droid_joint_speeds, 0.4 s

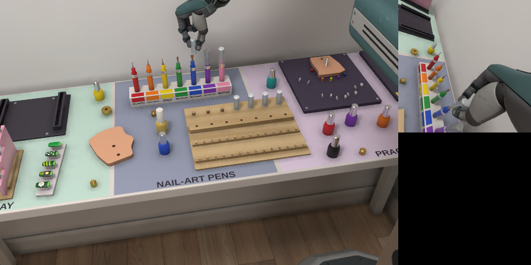R joints -42 56 105 -18 0, 473 390 154, 0 0 -100, 74 67 0, 2, tips 15 34 124, 16 58 125, 7 44 63. Torso joints 825. Base. Camera -391 500 674, 72 -9 -68, -17 -98 -5

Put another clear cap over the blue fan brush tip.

[0.00, 0.01, -0.05, 0.04, 0.00, 1.00, 0.000, 0.000, 0.000, 0.000, 0.000, 0.000, 0.000, 0.000, 0.000, 0.000, 0.000, 0.000, 0.000]
